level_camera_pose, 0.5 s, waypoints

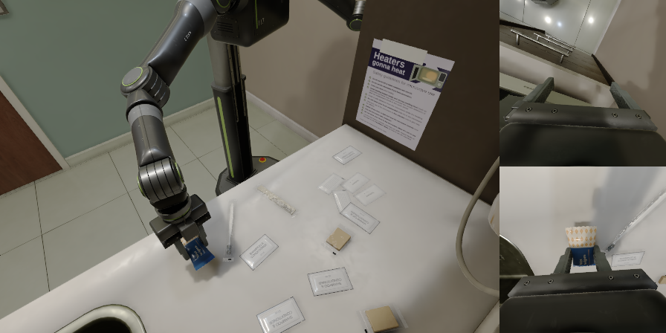R -172 555 313, 9 99 -11, 77 0 64, 39. L 680 526 1128, 0 100 0, 59 0 81, 110. Camera 616, -6 70 71, 100 8 0
R457639328509599489577500564039 L670631532500600500559500581110

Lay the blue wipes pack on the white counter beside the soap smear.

R445650328508599488582500557069
